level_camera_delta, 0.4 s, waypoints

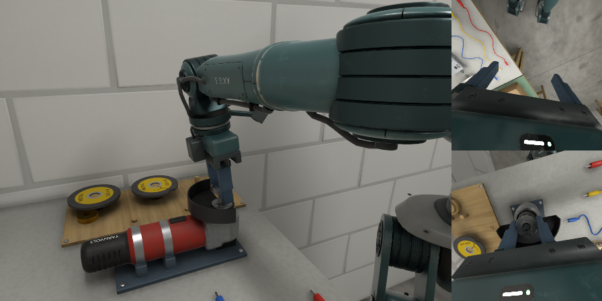R -7 253 484, 13 99 6, 40 0 -92, 39. L 427 25 131, 0 100 0, 94 0 -33, 110. Base. Camera 363, 0 34 94, 100 0 0

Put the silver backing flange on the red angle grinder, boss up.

R500500500505500489490 L500500500 B500500500
